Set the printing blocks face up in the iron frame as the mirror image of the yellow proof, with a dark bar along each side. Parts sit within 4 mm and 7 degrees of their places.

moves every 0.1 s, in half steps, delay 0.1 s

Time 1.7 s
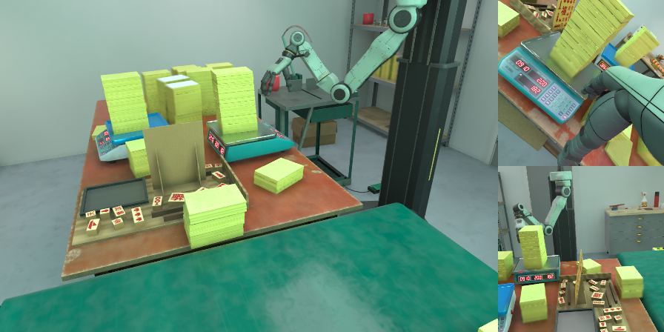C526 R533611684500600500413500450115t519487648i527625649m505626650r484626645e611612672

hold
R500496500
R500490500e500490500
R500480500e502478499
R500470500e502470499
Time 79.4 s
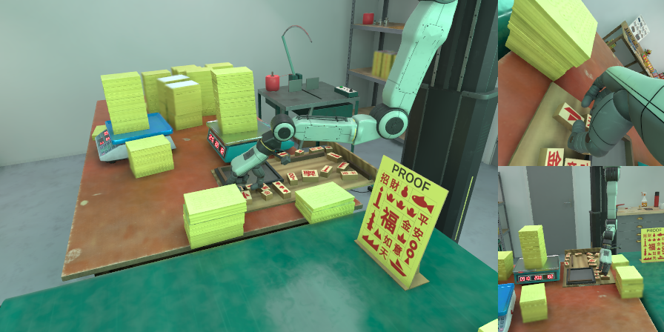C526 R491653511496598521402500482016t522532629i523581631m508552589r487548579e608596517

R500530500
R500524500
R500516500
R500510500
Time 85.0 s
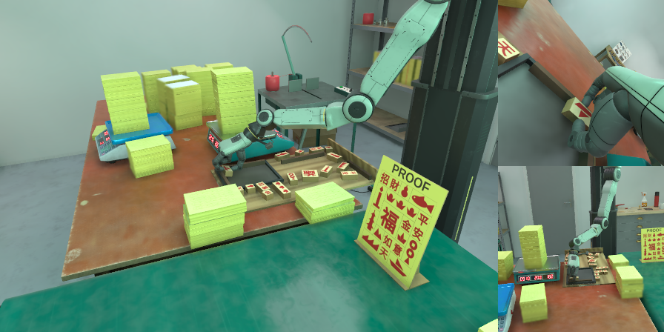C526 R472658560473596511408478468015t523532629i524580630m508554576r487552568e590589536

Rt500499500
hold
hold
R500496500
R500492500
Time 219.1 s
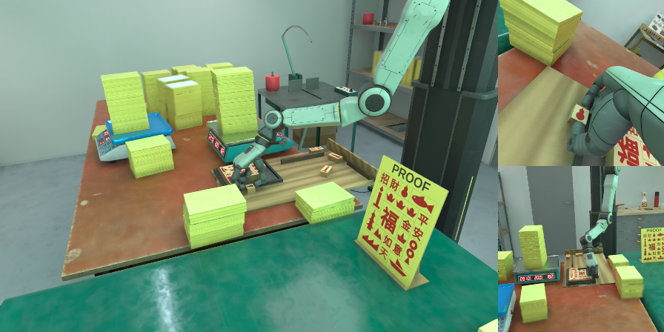C526 R495660526504599485405499469020t522529629i523583630m508552590r487548580e599581528

R500502500
Rt500501500i500499500
Rt500505500i500495500
hold
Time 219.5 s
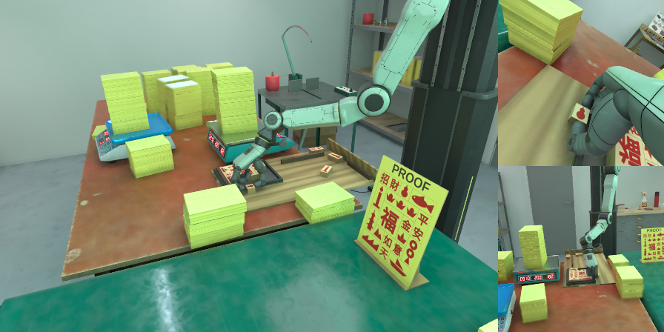C526 R494661526504599485405499469019t522529629i523583630m508552590r487548580e599581528

Ri500495500
Rt500499500i500500501
Rt500501499i500497499m500500498r500500499
R502500499t501505498i501493497m500499496r500500496
Rt501509497i502491496
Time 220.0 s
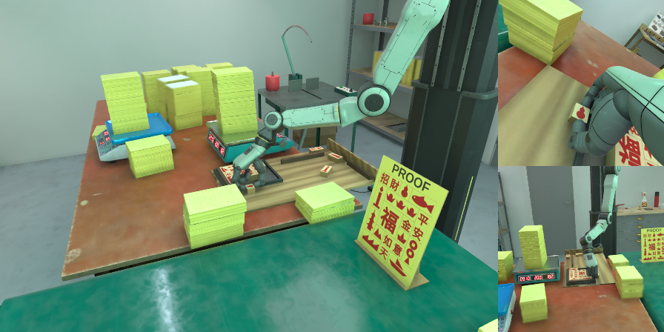C526 R494661526504599485405499469014t522532628i523578630m508552589r487548579e599581528

Rt501508497m500500496r500500496
Rt501510497i502490496m500500496r500500497
Rm500500496r500500497
Rm500500496r500500497
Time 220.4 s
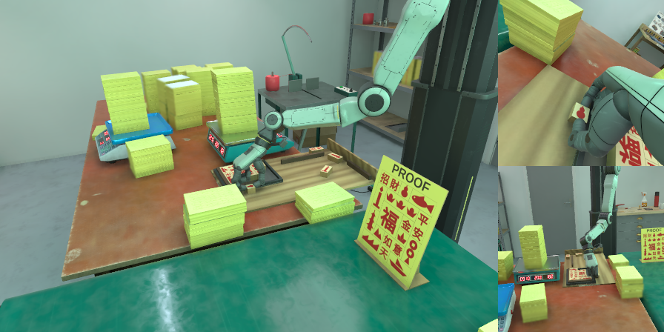C526 R495661526504599485405499469012t522534628i524578630m508552583r487548574e599581528

Rm500500496r500501497
R500498500
R500492500m500500497r500501497
R500484500
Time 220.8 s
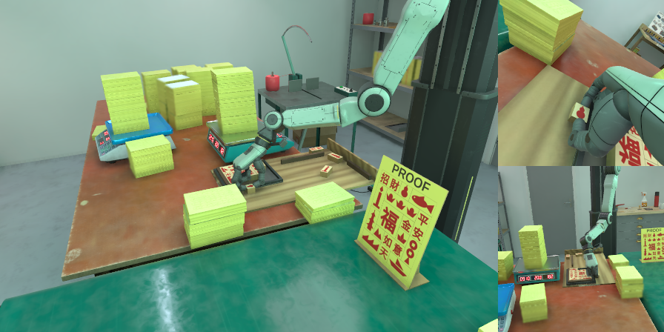C526 R495660526504599485405499469012t523534628i524578630m508552579r487549571e599581528

R500472500m500501498r500501498
R500460500502502499500
R503454505501518497500m500502499r499502499
R507456512500534496500
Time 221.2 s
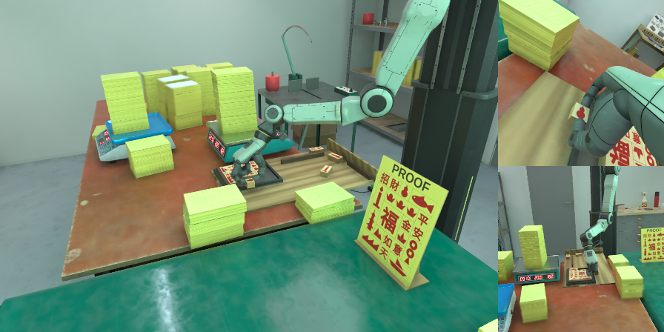C526 R494653527504599485404500471012t523534628i524578630m508553577r487551568e601581527

R510474517500546496500
R511492519501552497500
R510502522501554497500
R510504522500556496500
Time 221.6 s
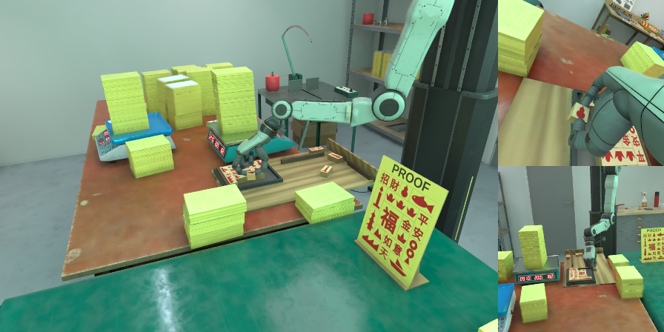C526 R497649530501599484400502507013t523534628i524578630m508554576r486552568e609584524

R511504519500556496500
R511502519500556496500
R512502521500556496500
R512502521500556496500
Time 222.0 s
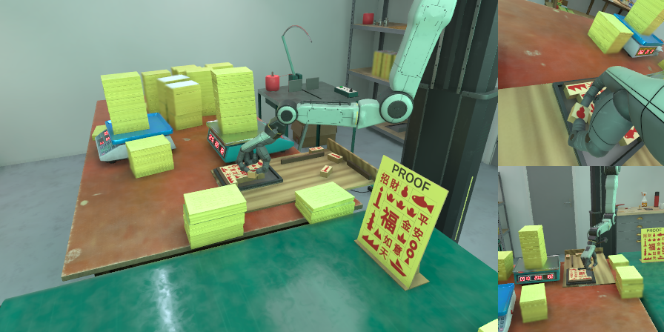C526 R499649535497599483413506548013t523534628i524578630m508554576r486552568e614585522

R512502521498558497500
R510502522498562497500
R513502523497564495500
R514504524497568495500
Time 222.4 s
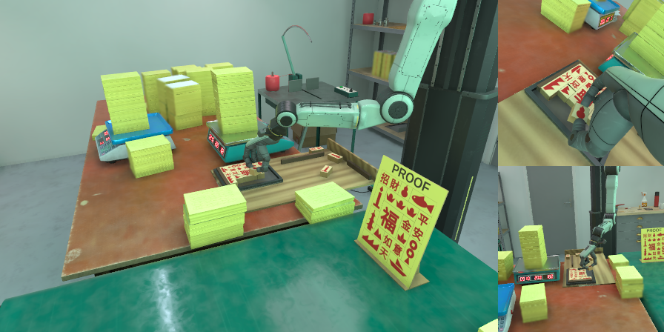C526 R501649540492598483444509582013t523534628i524578630m508554576r486552568e613585520

R514504524495570496500
R514502524495570496500
R514502524496568497500
R514502524495570498500
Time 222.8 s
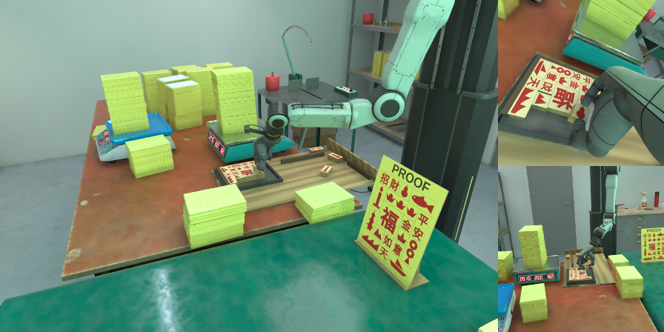C526 R504650546485598486493513599013t523534628i524578630m508554576r486552568e606583520

R515504523495570498500
R515504523495570498500
R513502523496570500500
R513502523496568500500
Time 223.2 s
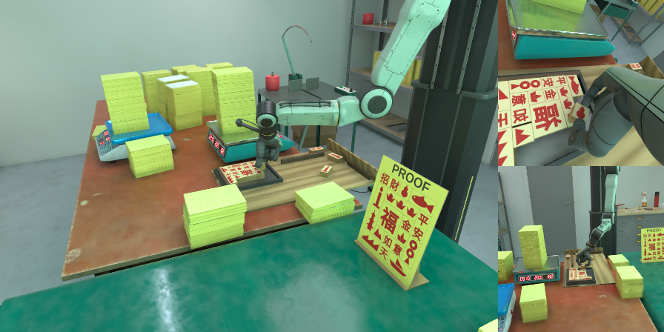C526 R507650552478597492545517588013t523534628i524578630m508554576r486552568e596580521

R514502524495568503500
R513502523495568503500
R511500519497560502500
R509500516498548501500
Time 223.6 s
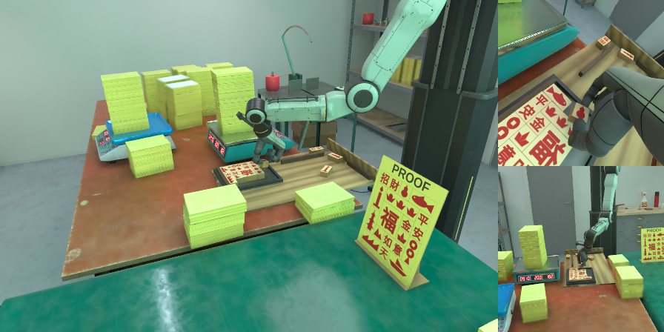C526 R510651557473596502582522553013t523534628i524578630m508554576r486552568e587576524

R507500512498534501500
R504500507498520501500
R504500503500508500500
hold
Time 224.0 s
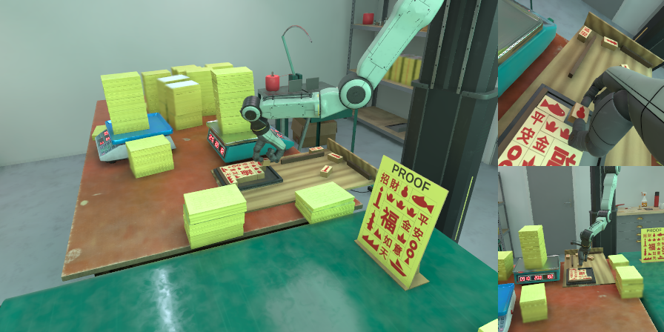C526 R511651560473596507592523533013t523534628i524578630m508554576r486552568e582574527

R499500498500500500500
hold
hold
R502514499500502504500
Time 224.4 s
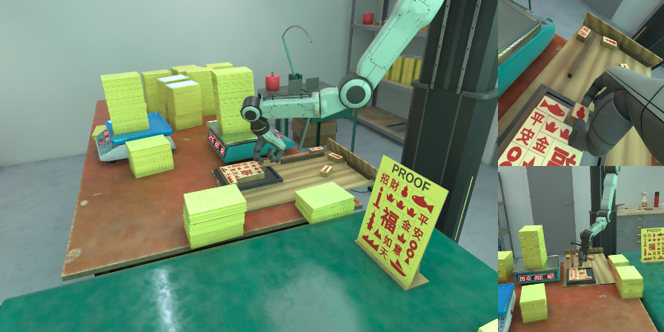C526 R511651560474596507592523532013t523534628i524578630m508554576r486552568e582573527

R503526498502504508500
R503528498
R500522500
R500518500
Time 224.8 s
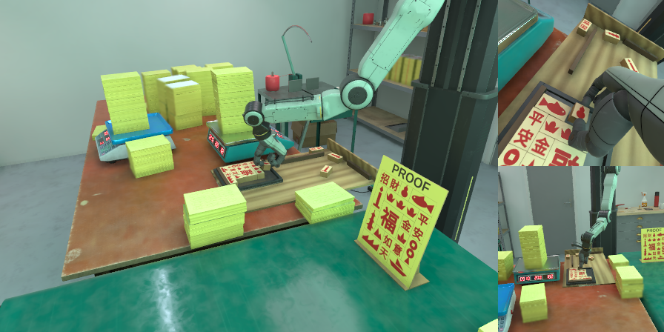C526 R511656559470595509592526531013t523534628i524578630m508554576r486552568e584574527

R500514500
R497508502
R493502504
R493500504
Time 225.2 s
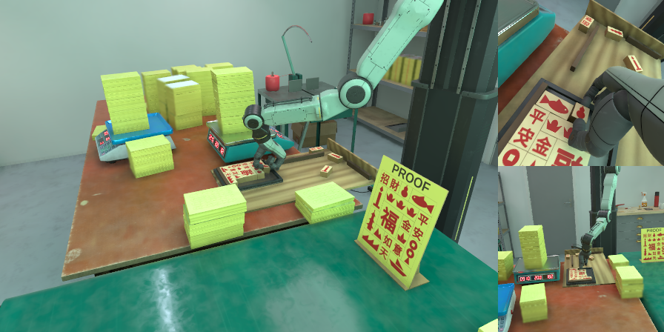C526 R511658560470595509592526531013t523534628i524578630m508554576r486552568e582573527

R493500504
R497500504
Rt501506498i501491496
Rt500502499i500497499
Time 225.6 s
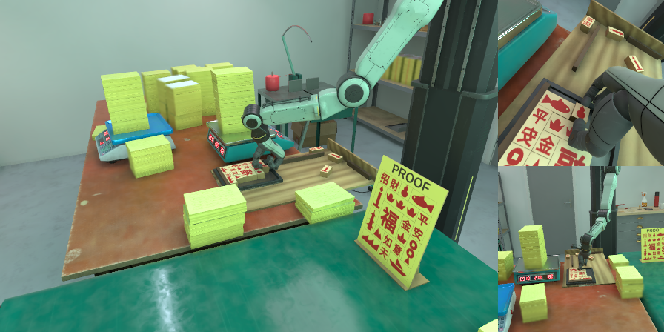C526 R510658560470595509592526531013t523534628i524578630m508554576r486552568e581573527

Rt500499500i501500500
Ri500501500
Rt500499500
Rt500499500i500501500
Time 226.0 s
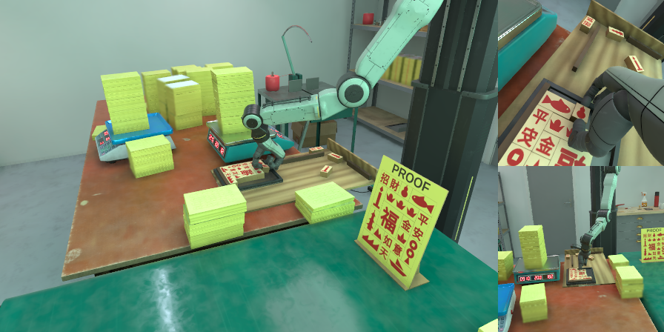C526 R510658560470595509592526531015t522533628i524579631m508554576r486552568e581573527

Rt500497500i500502499
Rt500497500
Rt500497500
Rt500499500
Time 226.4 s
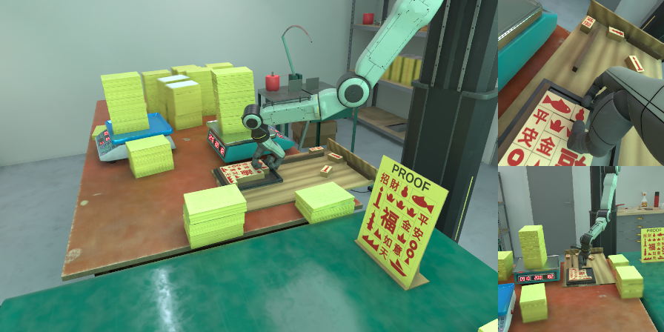C526 R510658561470595509592526531018t522530628i523581630m508554576r486552568e581573527

hold
R500496500t500501500m500499502r500499502
R500490500
R502480499m500499506r500498505
R502470499m500500507r501499506
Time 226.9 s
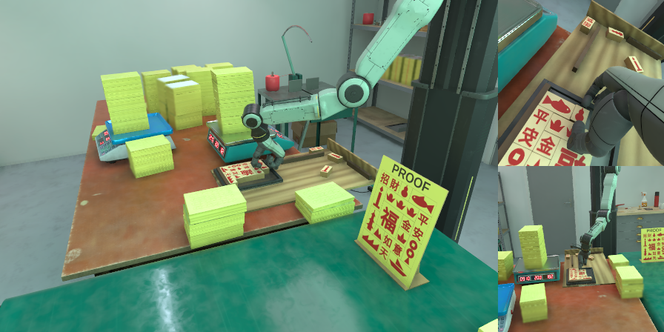C526 R510657561470595509591526531018t522530628i523581630m508553578r486551569e581573527

R500478500m500499508r501499507
Rm500500506r500499506
Rm500500504r500499504
hold
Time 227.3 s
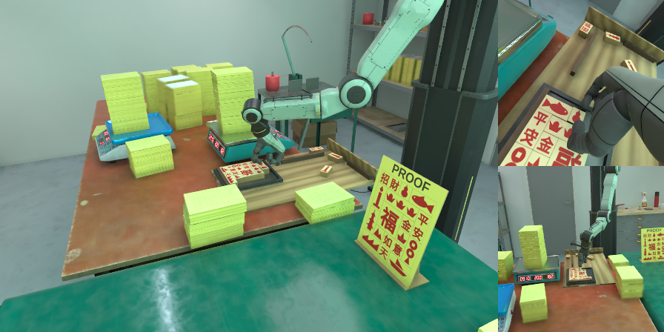C526 R510653561470595509591526531017t522531628i523581630m508552587r487549577e583574527

R505500502500498500500t500498501i499503501m500500502
R532494512497478495500t500494501i499506501r500500501
R559486524495454491500t499491502i498509502
R573484532494442490500t496490508i498510507
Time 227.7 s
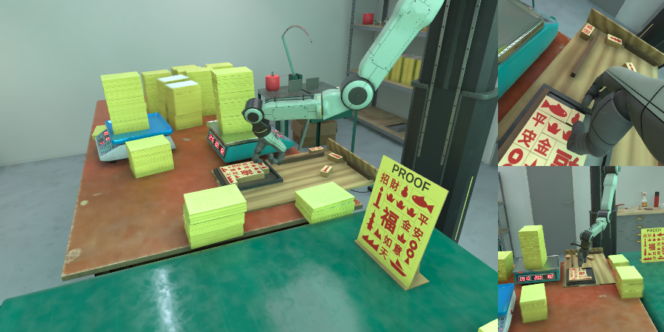C526 R513653561472596506590524537021t522528629i523584631m508552590r487549579e586575527

R578486532495440487500t497491512i498509511
R578488529497440486500t498494509
R578492529499440487500t499498503i499502504
R579494531501438486500t499500501
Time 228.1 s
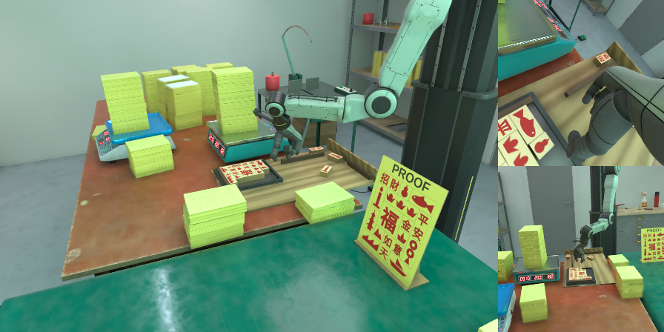C526 R530650568482598490566520572040t519516640i520597641m508552590r487549580e606583526

R581492530503436485500t500500501
R581494530506438485500t501499501
R582498527508438486500
R581500526508438486500
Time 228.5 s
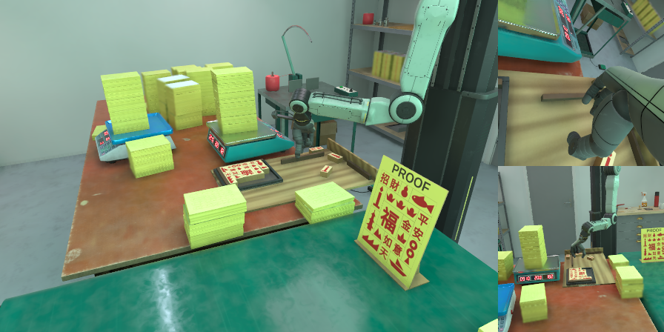C526 R548648574499599487527513595040t519516641i519597642m508553590r487549580e626586521

R579502527509440488500
R575504524510442490500
R572504522511446491500
R568506519511450491500
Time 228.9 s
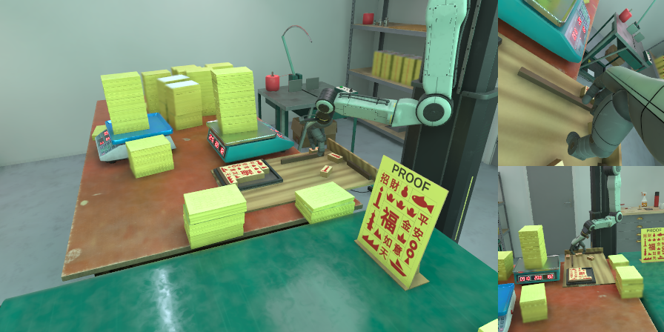C526 R566648580512599495481507598040t519515642i519597642m508553590r487549580e644585512

R560506517510456494500
R552508515510462497500
R541508511507470496500
R527504508505480497500
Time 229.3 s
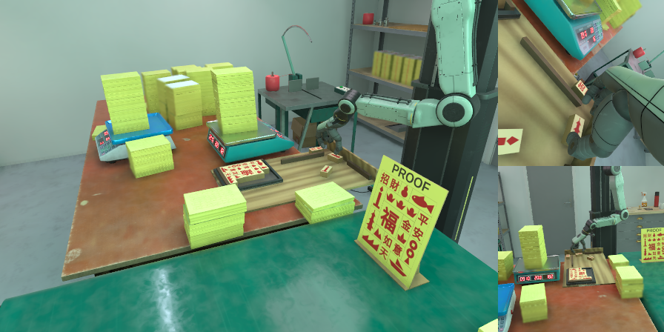C526 R580650585517598508449502586041t519515642i519597642m508553590r487549580e653582499

R515502506504490500500
hold
hold
hold
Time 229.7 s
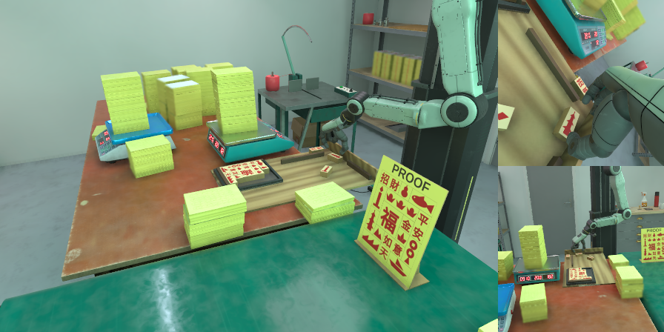C526 R584650586516598512441500581041t519515642i519597642m508553590r487549580e653581494

R503504496499502498500
R504512491499504498500
R505520493
R503524496
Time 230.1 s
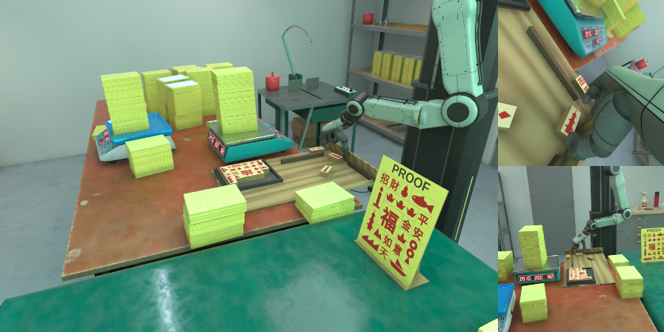C526 R585651585517598511442501582041t519515642i519597642m508553590r487549580e654581495

R500528500
R498526501
R500520500
R500514500
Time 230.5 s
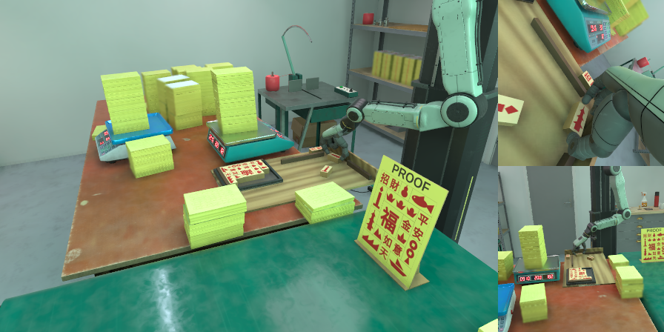C526 R585657585517598511443501582041t519515642i519597642m508553590r487549580e654581495

hold
hold
R500500500t500502497i500498497
Rt502505491i502495492
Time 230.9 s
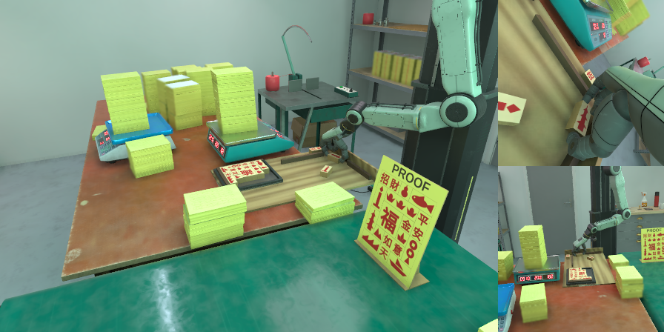C526 R585659585517598511443501582040t519515641i519597642m508553590r487549580e653581496

Ri502496492
Rt501503497i500500501
Rt499504504i500495503m500500498r500500498
Rt499509503i501488501m500499496r500500496
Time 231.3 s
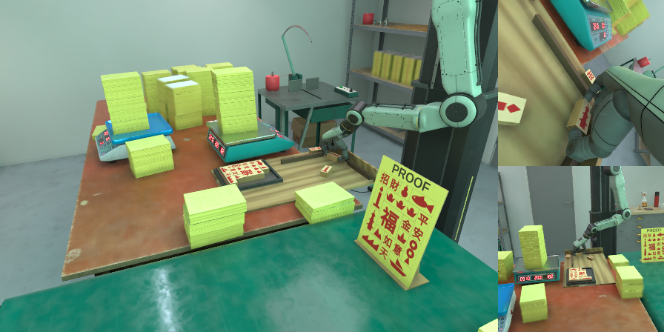C526 R585659585517598511443501582036t521519634i520595638m508553590r487549580e653581496

Rt500513501i502484497
Rt501514498m500500496r500500496
Rt502515496i502486495m500500496r500500497
Rm500500496r500500497
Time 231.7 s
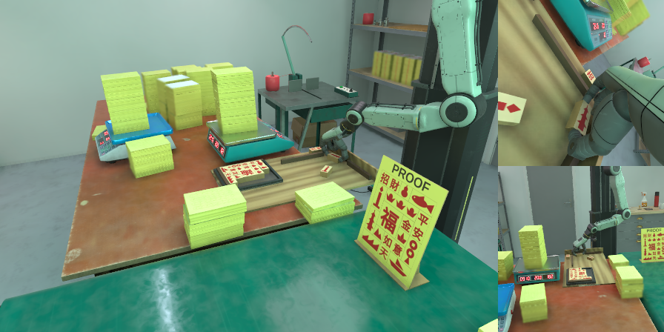C526 R585659585517598511443501582034t520520638i521592639m508552585r487549575e653581496

Ri502486496m500500496r500501497
R500498500t500514497m500500496r500501497
R500492500
R502484499m500501497r500501497
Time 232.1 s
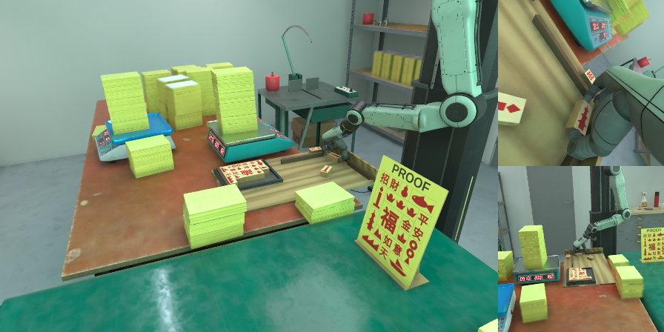C526 R585659585517598511443501582034t520520637i521592638m508552579r487550571e653581495

R502472499
R497462499500502500500
R479460491500512500500m500501498r500501499
R461464483500522500500
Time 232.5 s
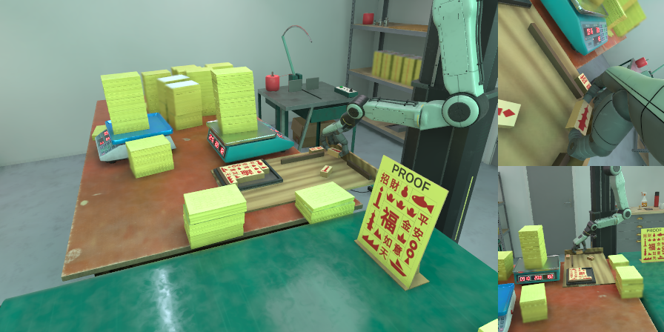C526 R584652584517598511444500583034t520519637i521592638m508553577r487551568e654581495

R449476478502528499500
R445494476500532500500
R442506475500534500500
R441508473500534500500
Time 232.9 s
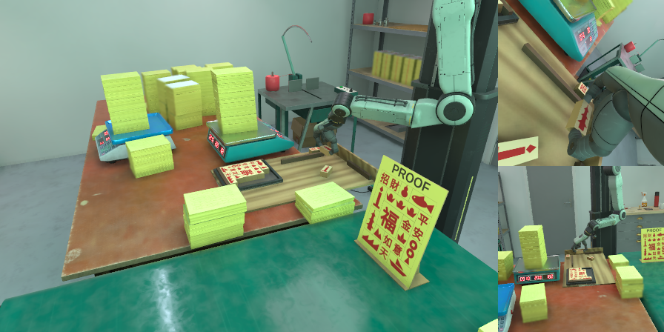C526 R573648579519598508464500593035t520519637i521592638m508554575r487551568e654583506

R440508471500532500500
R441506473498532501500
R454504480497526499500
R470504487499518498500
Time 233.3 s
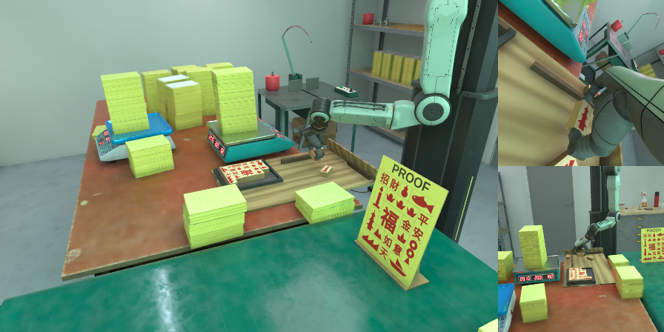C526 R560650573520598503488499599035t520519637i521592638m508554575r487552568e641586516

R485502494
R496500497498502501500
R502500499
hold
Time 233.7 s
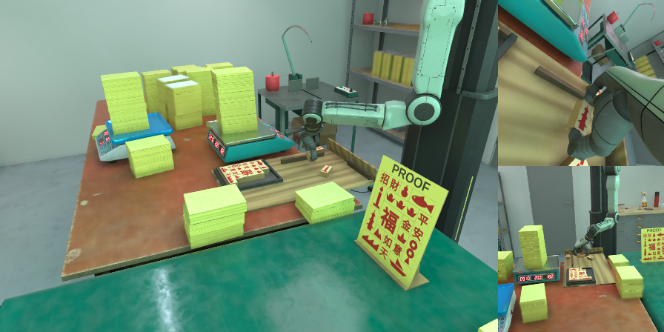C526 R558650572521598502494499600035t520519637i521592638m508554575r487552568e634586518

hold
R498512501497502499500
R498524501494504501500
R498530501
